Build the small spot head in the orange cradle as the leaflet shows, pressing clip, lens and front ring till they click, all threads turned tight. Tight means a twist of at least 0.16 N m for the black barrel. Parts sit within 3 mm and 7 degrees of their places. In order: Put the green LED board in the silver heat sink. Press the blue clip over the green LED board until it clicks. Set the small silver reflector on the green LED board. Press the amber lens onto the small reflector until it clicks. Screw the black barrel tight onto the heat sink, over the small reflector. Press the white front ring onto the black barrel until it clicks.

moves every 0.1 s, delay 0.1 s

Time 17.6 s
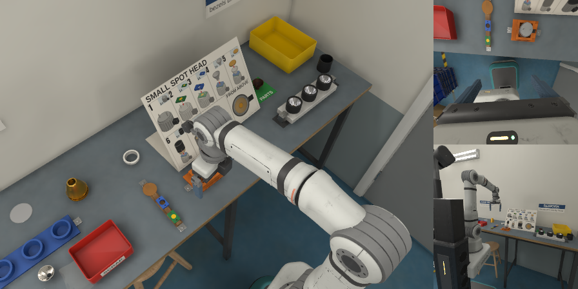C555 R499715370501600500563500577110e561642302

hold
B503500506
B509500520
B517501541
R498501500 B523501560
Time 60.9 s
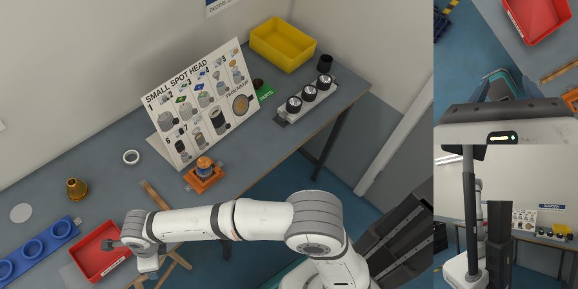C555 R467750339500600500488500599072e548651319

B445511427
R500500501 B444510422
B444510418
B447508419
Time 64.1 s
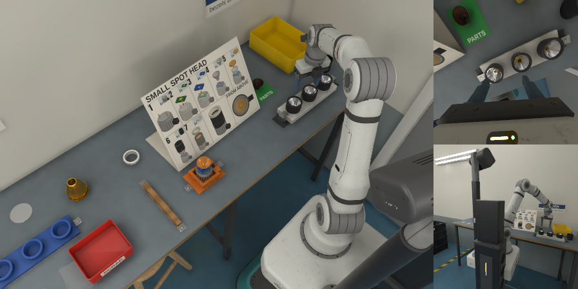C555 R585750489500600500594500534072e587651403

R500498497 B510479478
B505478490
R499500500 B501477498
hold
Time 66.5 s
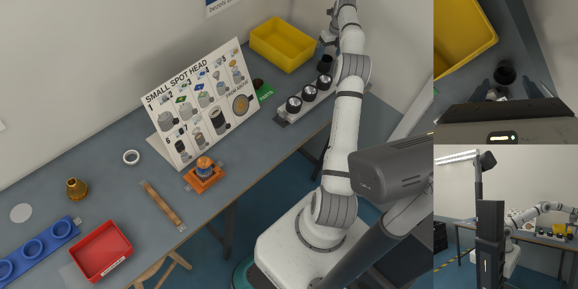C555 R616764541500600500596500529072e601692450

hold
hold
R499509502
R498518503
R498519502
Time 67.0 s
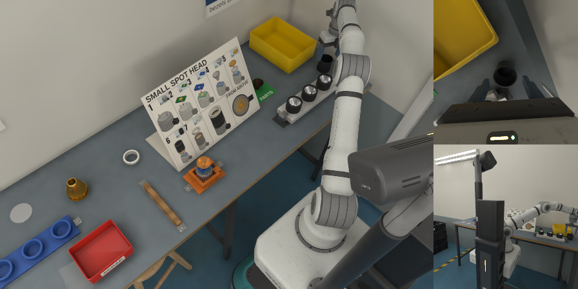C555 R616769542500600500596500529072e600694451

R499512501
R500505500
hold
hold
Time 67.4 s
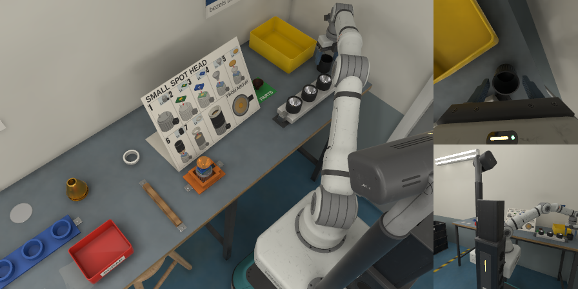C555 R616771542500600500596500529072e600695451

hold
R501500500500500500460
R500500500500500500460
R500500500500500500460
hold
R500500500500500500460
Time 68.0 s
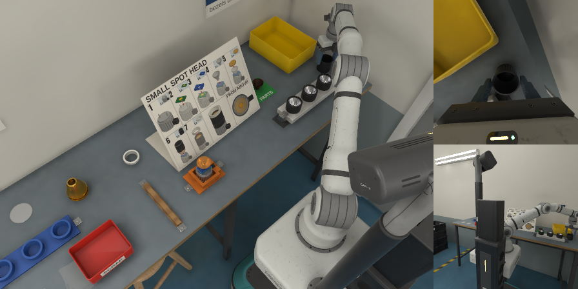C555 R616771542500600500596500529056e600695451

R500500499500500500490
R500500499500500500490
R500500500500500500490
hold
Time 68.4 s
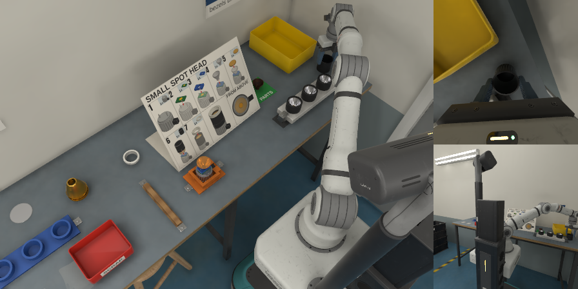C555 R616771542500600500596500529056e600695451

hold
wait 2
R500488500
R500475499500499500500
R499459498500495500500
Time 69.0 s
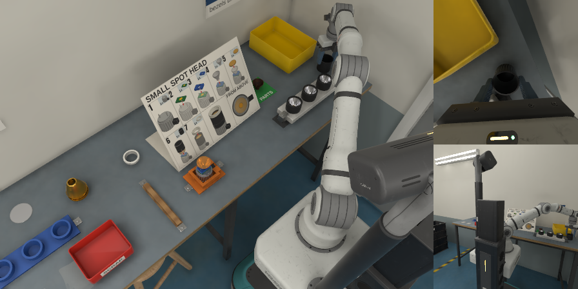C555 R616766542500600500595500530056e600694451

R496449495500490500500
R487448486500480500500
R478453476500471500500
R468468466500468500500
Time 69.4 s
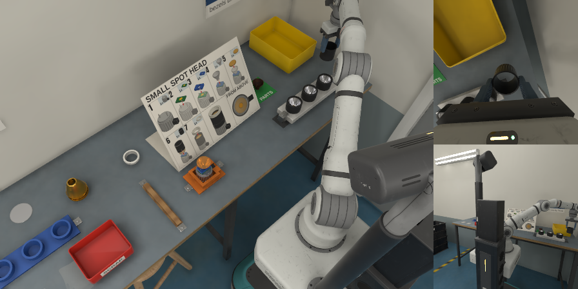C555 R612747538500600500586500550056e597682444

R462483460500467499500
R459493457499466499500
R458498457499466500500
R458500457500466500500
